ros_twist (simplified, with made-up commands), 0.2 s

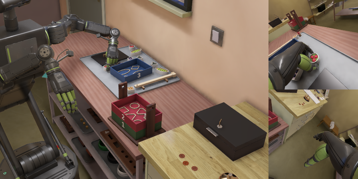R 558 -29 274, 0 0 -100, 100 0 0, 96, tips 15 -12 123, 21 106 124, 4 106 125, -13 107 122, -28 104 102. L 48 550 27, -1 -31 -95, -84 51 -16, 22, tips 15 -21 124, 15 -73 125, 6 -44 67, -9 -40 59, -21 -40 54. Base. Camera 1657 -608 1108, -64 55 -54, 65 76 0

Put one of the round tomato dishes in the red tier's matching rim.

right_twist: {linear: {x: 0.000, y: 0.000, z: 0.000}, angular: {x: 0.00, y: 0.00, z: 0.00}}
right_gripper: {position: 0.096}
right_thumb: {thumb_x: 0.000, thumb_y: 0.000, thumb_z: 0.000}
right_index: {index_x: 0.000, index_y: 0.000, index_z: 0.000}
right_middle: {middle_x: 0.000, middle_y: 0.000, middle_z: 0.000}
right_ring: {ring_x: 0.000, ring_y: 0.000, ring_z: 0.000}
right_little: {little_x: 0.000, little_y: 0.000, little_z: 0.000}
left_twist: {linear: {x: 0.000, y: 0.000, z: 0.044}, angular: {x: 0.00, y: 0.00, z: 0.00}}
left_gripper: {position: 0.008}
left_thumb: {thumb_x: 0.000, thumb_y: 0.000, thumb_z: 0.000}
left_index: {index_x: 0.000, index_y: 0.000, index_z: 0.000}
left_middle: {middle_x: 0.000, middle_y: 0.000, middle_z: -0.009}
left_ring: {ring_x: 0.000, ring_y: -0.005, ring_z: -0.007}
left_little: {little_x: 0.001, little_y: -0.003, little_z: -0.006}
cmd_vel: {linear: {x: 0.000, y: 0.000}, angular: {z: 0.00}}
